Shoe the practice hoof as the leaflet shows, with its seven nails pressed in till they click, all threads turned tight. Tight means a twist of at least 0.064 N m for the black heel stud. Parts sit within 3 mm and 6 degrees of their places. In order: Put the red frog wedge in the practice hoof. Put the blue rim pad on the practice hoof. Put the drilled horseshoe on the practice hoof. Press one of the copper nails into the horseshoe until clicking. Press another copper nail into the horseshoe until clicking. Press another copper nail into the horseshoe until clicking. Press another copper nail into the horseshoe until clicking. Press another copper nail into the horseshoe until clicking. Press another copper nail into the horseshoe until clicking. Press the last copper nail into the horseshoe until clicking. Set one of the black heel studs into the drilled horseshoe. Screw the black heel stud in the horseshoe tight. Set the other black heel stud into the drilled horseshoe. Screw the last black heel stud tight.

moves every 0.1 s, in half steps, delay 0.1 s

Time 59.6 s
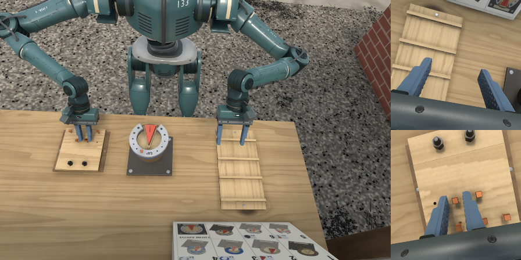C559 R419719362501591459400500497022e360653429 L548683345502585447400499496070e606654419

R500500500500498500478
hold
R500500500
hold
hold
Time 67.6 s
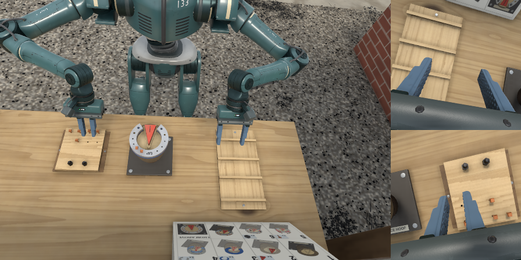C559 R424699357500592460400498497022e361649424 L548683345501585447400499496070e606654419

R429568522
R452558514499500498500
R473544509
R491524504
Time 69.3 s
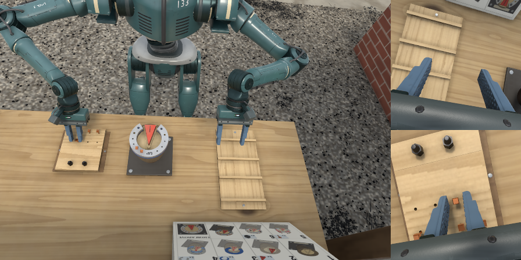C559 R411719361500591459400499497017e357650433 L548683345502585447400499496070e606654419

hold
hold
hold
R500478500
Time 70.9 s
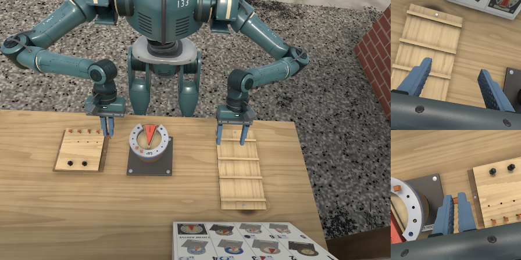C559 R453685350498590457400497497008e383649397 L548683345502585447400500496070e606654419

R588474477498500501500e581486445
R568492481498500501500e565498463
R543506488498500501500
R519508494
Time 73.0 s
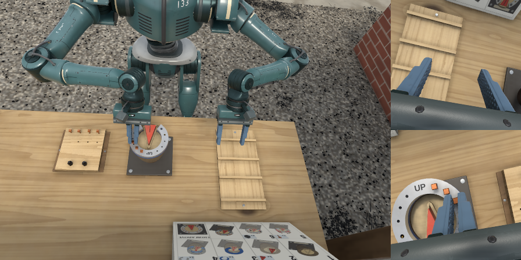C559 R468689347498590456400496497008e397651389 L549682345502585447400499496070e606654419

R497520499
R497520499
R497520499
R497520499
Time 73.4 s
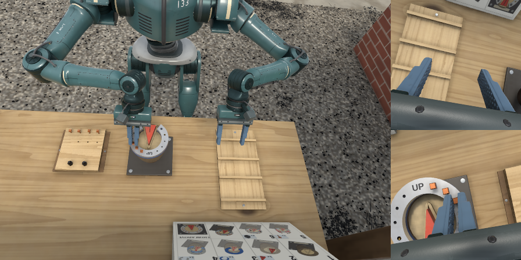C559 R468691347498590456400496497008e397652390 L549682346502585447400499496070e606654419

R497522499
R499502498500500500500
R499502498503500501500
hold
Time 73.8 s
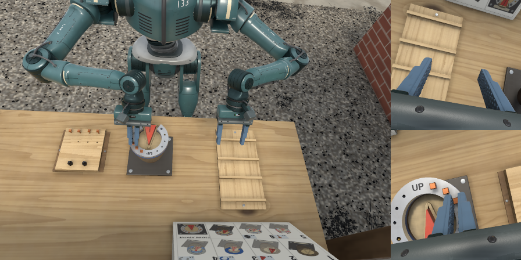C559 R468691347498590456400496497008e397652390 L548683345502585447400499496070e606654419

hold
hold
hold
R497502499500500500510
R497502499501500502507
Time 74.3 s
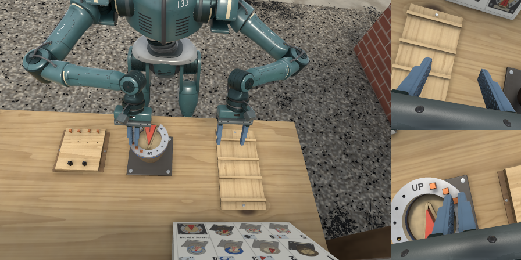C559 R468691347498590456400496497008e397652390 L549682345502585447400499496070e606654419

hold
R500500500
hold
R500484500
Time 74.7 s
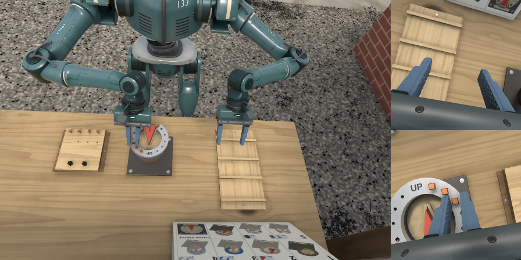C559 R468691346497590456400496497015e397652389 L549682345502585447400499496070e606654419

R497464503
R485456511501500497500
R466464523501500497507
R442486536502500499500
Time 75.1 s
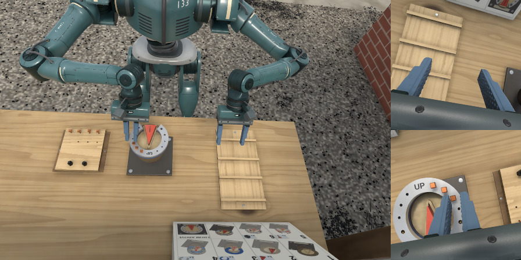C559 R465684349498590457400497497018e394649390 L549683345502585447400499496070e606654419

R425506548502500499500
R418526553
R420536552501500497500
R424546550504500498500
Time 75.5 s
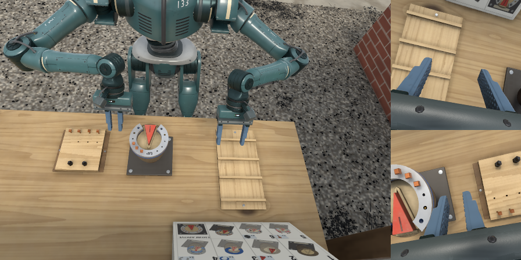C559 R449687359499590457400498497022e377651402 L548682345502585447400499496070e606654419

R425554548
R428562546502498499500
R433570542
R447574534502500499500
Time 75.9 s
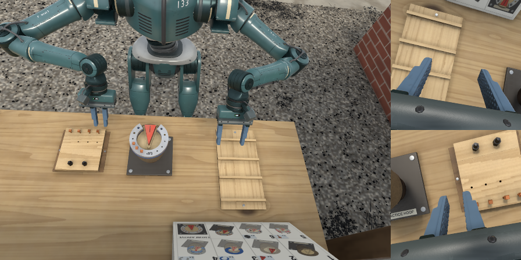C559 R434700368500591458400499496022e364652420 L548682345502585447400499496070e606654419

R459576526504500498500
R475564517
R487548510
R494526502
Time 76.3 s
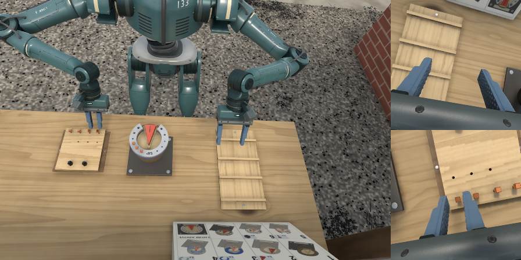C559 R428713372501591460400500496022e360653427 L548682345502585447400499496070e606654419

hold
hold
hold
R501510502
R503520501
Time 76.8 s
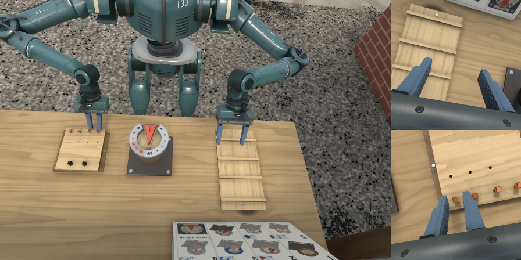C559 R428715372501591460400500496022e360654428 L549683345502585447400499496070e606654419

R503522501
R502516499
R500510500
R500504500
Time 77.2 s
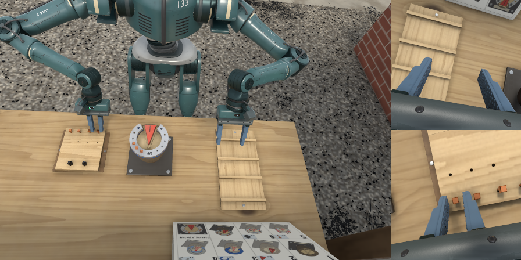C559 R428718372501592460400500496022e361655428 L548683345502585447400499496070e606654419

hold
R500500500500500500478
hold
hold
hold
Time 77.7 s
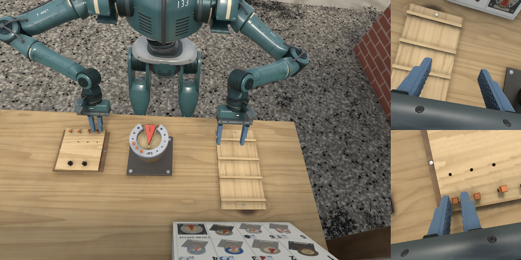C559 R428719372501592460400500496009e361656428 L548683345502585447400499496070e606654419

hold
hold
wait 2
R500478500e497486497
R502454499e496478495
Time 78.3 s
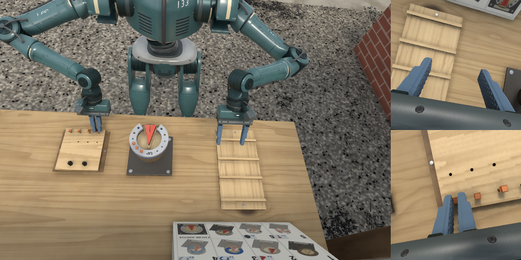C559 R428718373501592460400500496008e360655427 L549683345502585447400499496070e606654419

R514432492e503478481
R530424485
R550420474501500502500
R564422466503500503500
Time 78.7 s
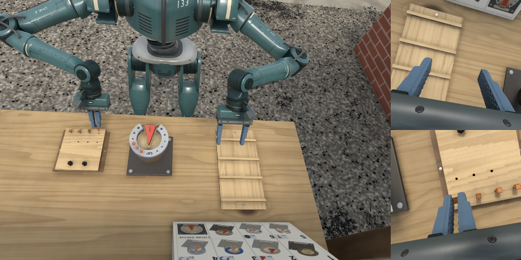C559 R432704370501592460400499496008e363652420 L548683345502585447400499496070e606654419

R572426460503500503500
R576432459502502504500
R579438457502502504500
R583444455502500504500
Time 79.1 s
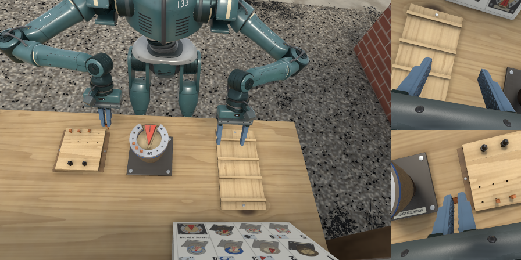C559 R447689362498592461400497497008e378651401 L548683345502585447400500496070e606654419

R583454455
R578466458501500502500
R557488467
R536508478501500502500
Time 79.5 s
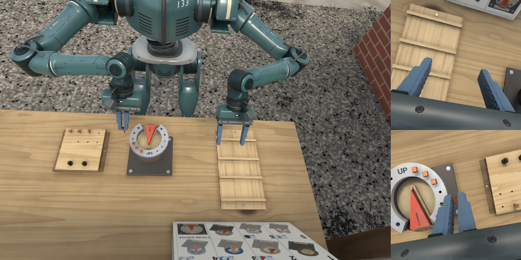C559 R463681354496593463400495497008e395648390 L549683345502585447400500496070e606654419

R516512491
R506506498
hold
hold
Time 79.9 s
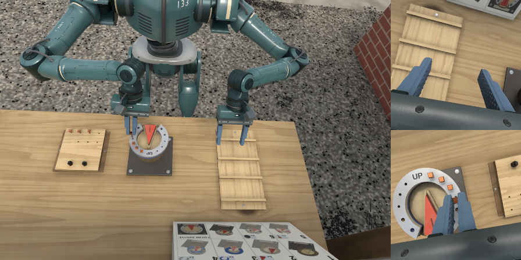C559 R467682352496593463400494497008e397648389 L548682345502585447400499496070e606654419

hold
R500504500
R500506500
R500510500
R500510500
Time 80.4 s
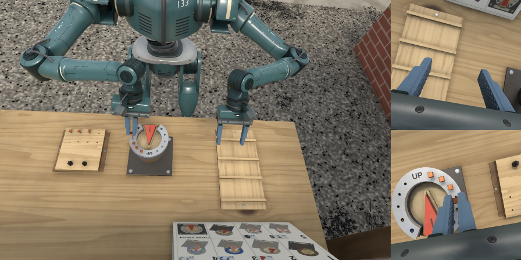C559 R467684352496593463400494497008e397649389 L549683345502585447400499496070e606654419

R500512500
R500512500
R500512500
R500512500
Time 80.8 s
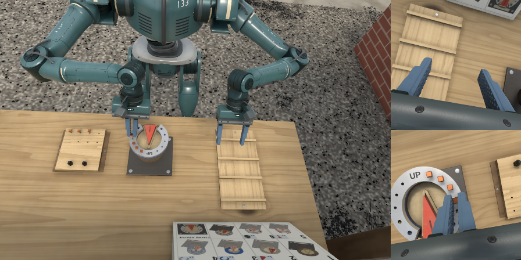C559 R467686352496593463400494497008e397650389 L549683345502585447400499496070e606654419

R500512500
R500514500
R500516500
R498514501
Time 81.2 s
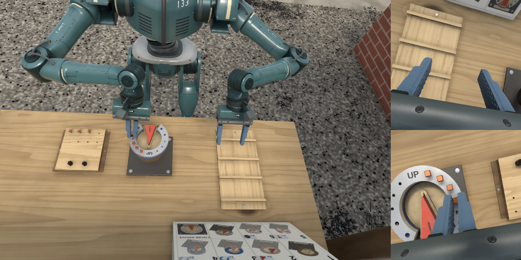C559 R467688352496593463400494497008e397651389 L549682345502585447400499496070e606654419

R498514501
R498518501
R498520501
R497520499
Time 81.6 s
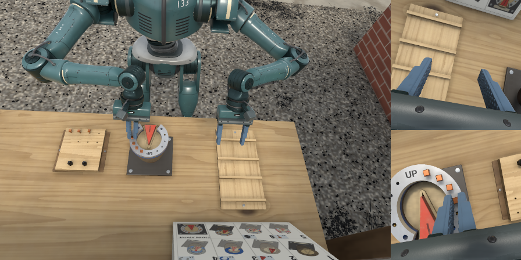C559 R467690352496593462400495497008e397652390 L549683345502585447400499496070e606654419

R497520499
R497520499
R497524499
R499502498502500499500
